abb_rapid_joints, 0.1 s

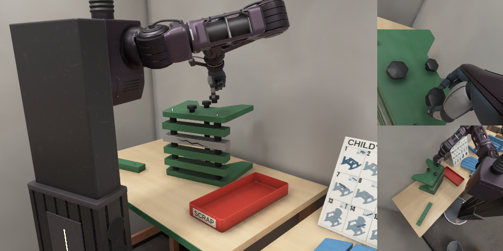R joints 112 55 -119 128 62 -55 61, 451 -141 1081, -5 -5 -100, 93 37 -7, 18, tips 13 18 104, 13 59 106, 6 38 53, -8 36 47, -18 35 43. Torso joints 766. Base. Camera -635 -665 1290, 83 49 -26, 50 -87 -4
MoveAbsJ [111.8,54.8,-119.4,127.6,62.5,-55.1,60.6], vmax, fine, tool0;
g_MoveTo 18.2;
Set_thumb [12.6,17.9,104.3];
Set_index [13.1,59.4,105.6];
Set_middle [5.7,37.9,52.8];
Set_ring [-8.2,36.1,47.2];
Set_little [-18.4,34.9,42.8];
Set_torso [766.2];
Set_base [0.0,0.0,0.0];

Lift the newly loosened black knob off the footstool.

MoveAbsJ [105.9,46.7,-118.3,128.1,52.4,-71.7,94.7], vmax, fine, tool0;
g_MoveTo 2.9;
Set_thumb [14.1,31.8,101.2];
Set_index [14.6,45.6,102.3];
Set_middle [5.7,37.4,53.4];
Set_ring [-8.3,36.3,47.2];
Set_little [-18.0,34.5,43.2];
